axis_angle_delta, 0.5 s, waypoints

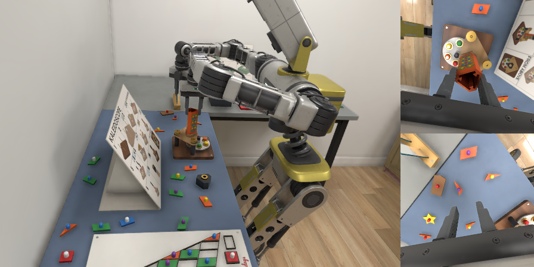R 380 -400 151, 0 0 -100, -84 54 0, 34. L 348 -139 179, 0 -1 -100, 100 -1 0, 40. Base. Camera 489 899 675, -15 -86 -49, -99 12 9

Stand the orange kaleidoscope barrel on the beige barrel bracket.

left position: 0.0 0.0 -0.6; gripper: 3.7
base: 0.0 0.0 0.0
